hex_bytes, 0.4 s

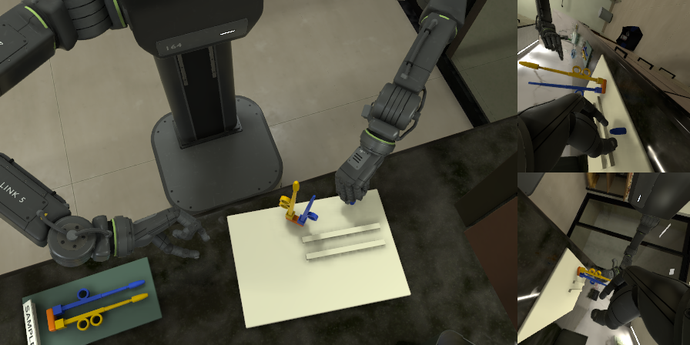R -100 759 200, 80 46 -40, 47 -4 88, 10, tips 13 23 104, 13 56 106, 5 36 62, -8 34 56, -18 33 50. L 197 852 326, 23 88 -41, 88 0 47, 12, tips 13 -21 104, 13 -56 106, 6 -36 62, -8 -34 55, -18 -33 50. Base. Camera 898, 0 91 40, 100 0 0

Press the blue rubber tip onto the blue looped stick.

800800800800800800DE18008008008008008008008008008008008008008008008427FE873800800800F787F67C4801800873802800800800800800800800800800800800800
